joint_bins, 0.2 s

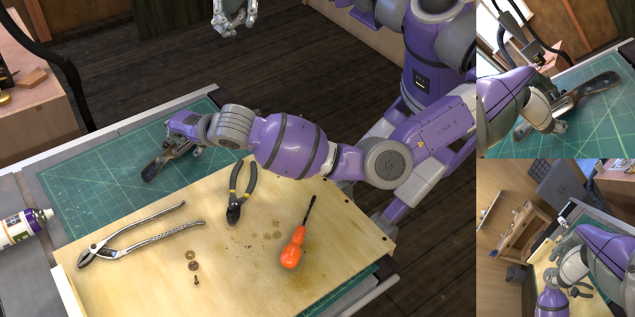R joints 95 62 -27 133 69 -72 132, 498 -131 1185, 39 89 -24, 83 -45 -33, 21, tips 15 29 124, 24 65 126, 6 65 125, -10 40 66. L joints 94 -2 -48 60 69 -60 -32, 618 -168 898, 9 -26 -96, -30 91 -27, 46, tips 15 -16 124, 24 -77 125, 6 -77 125, -10 -40 66. Torso joints 357. Camera 892 459 1618, -37 -55 -75, -84 55 1

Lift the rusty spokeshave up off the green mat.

128 128 128 128 128 128 128 55 128 128 128 128 128 128 128 128 128 128 128 128 133 127 123 119 138 131 121 122 128 128 128 128 128 128 128 128 128 128 128 128 128
